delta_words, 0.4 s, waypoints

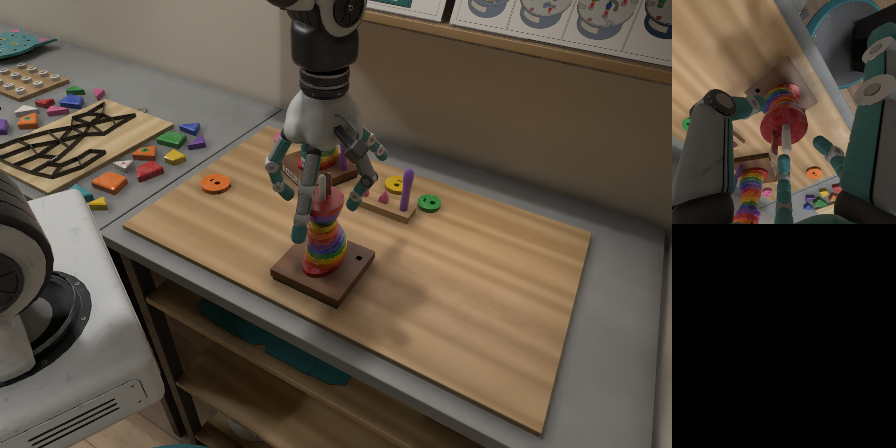R -8 392 535, 0 100 -1, -86 0 52, 79, tips 0 -47 147, 112 -36 130, 28 38 146, -28 38 147, -112 -36 130. Base. Camera 570, 2 65 76, 100 -3 0

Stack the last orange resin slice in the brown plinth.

R left 21 up 45 away 37 ccw 7 close 1t500500500i500500500m500500500r501499500l499500500 B500500500
